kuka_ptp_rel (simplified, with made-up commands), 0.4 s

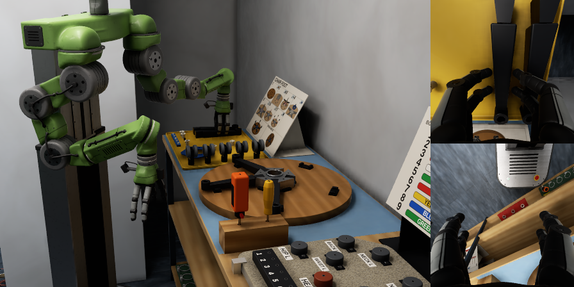R joints -5 -65 69 111 118 150 33, 266 -180 59, 0 0 -100, 0 100 0, 126, tips 18 -74 147, 18 74 147, -18 74 147, -18 -74 147. L joints 77 36 34 23 38 -119 -97, 195 753 31, -5 -4 -100, -50 87 0, 35, tips 19 26 147, 18 -26 147, -18 -25 147, -18 26 146. Torso joints 670. Base. Camera 966 -1565 782, -31 90 -32, 95 32 -1

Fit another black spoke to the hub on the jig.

L: PTP_REL {A1 -0.01, A2 0.00, A3 -0.24, A4 0.04, A5 -0.16, A6 0.30, A7 -0.15}
L: GRIP(21.5)
L: SET_thumb({thumb_x 0.0, thumb_y -7.0, thumb_z -0.2})
L: SET_index({index_x 0.0, index_y 7.0, index_z 0.6})
L: SET_middle({middle_x 0.0, middle_y 7.4, middle_z -0.4})
L: SET_ring({ring_x 0.0, ring_y -7.2, ring_z 0.1})
